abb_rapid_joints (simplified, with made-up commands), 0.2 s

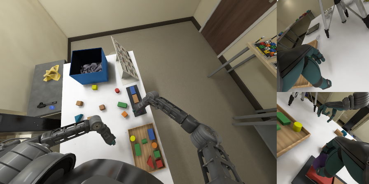R joints 44 15 -82 75 -93 66 96, 352 51 102, -2 0 -100, -68 73 1, 35, tips 15 20 124, 24 71 125, 6 71 125, -10 43 56. L joints -36 55 -27 127 61 -67 -96, 87 201 111, 0 -1 -100, 63 78 0, 60, tips 15 -9 124, 24 -84 126, 6 -84 125, -10 -40 66. Torso joints 505. Base. Head 17 69. Camera 213 17 903, 35 11 -93, 30 -95 0
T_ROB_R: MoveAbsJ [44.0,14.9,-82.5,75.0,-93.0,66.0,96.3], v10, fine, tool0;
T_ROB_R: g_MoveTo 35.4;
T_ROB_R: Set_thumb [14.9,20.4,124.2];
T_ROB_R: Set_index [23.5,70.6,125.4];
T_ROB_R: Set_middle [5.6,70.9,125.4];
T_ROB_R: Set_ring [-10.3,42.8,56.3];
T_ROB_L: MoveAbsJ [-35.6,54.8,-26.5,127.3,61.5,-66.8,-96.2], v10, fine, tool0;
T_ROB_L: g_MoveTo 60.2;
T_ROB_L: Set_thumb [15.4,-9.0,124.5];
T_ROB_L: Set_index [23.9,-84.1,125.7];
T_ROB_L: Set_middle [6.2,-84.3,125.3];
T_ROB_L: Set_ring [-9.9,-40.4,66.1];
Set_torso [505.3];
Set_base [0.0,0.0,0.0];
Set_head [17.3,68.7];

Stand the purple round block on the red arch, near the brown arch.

T_ROB_R: MoveAbsJ [45.2,11.0,-80.5,68.3,-92.5,64.2,98.4], v300, fine, tool0;
T_ROB_R: g_MoveTo 20.2;
T_ROB_R: Set_thumb [16.9,41.4,119.7];
T_ROB_R: Set_index [22.6,60.1,123.4];
T_ROB_R: Set_middle [5.6,60.4,122.3];
T_ROB_R: Set_ring [-10.2,42.0,56.6];
T_ROB_L: MoveAbsJ [-35.6,54.8,-26.5,127.3,61.6,-66.7,-96.2], v10, fine, tool0;
T_ROB_L: g_MoveTo 60.7;
T_ROB_L: Set_thumb [15.5,-9.1,124.5];
T_ROB_L: Set_index [23.9,-83.9,125.7];
T_ROB_L: Set_middle [6.2,-84.4,125.3];
T_ROB_L: Set_ring [-9.9,-40.4,66.2];
